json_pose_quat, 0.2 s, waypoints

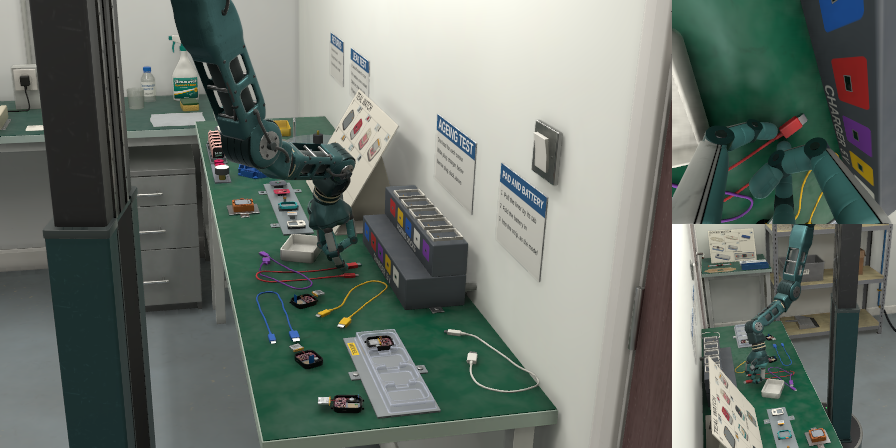R 335 317 16, 31 -6 -95, 68 -68 26, 21, tips 0 -18 147, -18 -11 99, -15 9 152. Base. Camera 294 -1477 775, 1 94 -35, 100 -1 1
{"arm": {"position": [0.335, 0.317, 0.016], "rotation": [0.088, 0.908, 0.387, 0.131], "gripper": 0.021, "thumb": [0.000, -0.018, 0.147], "index": [-0.018, -0.011, 0.099], "middle": [-0.015, 0.009, 0.152]}, "base": [0.000, 0.000, 0.000]}

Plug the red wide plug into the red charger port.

{"arm": {"position": [0.334, 0.317, 0.011], "rotation": [0.087, 0.909, 0.387, 0.130], "gripper": 0.003, "thumb": [0.000, -0.005, 0.146], "index": [-0.019, -0.011, 0.099], "middle": [-0.001, 0.000, 0.144]}}
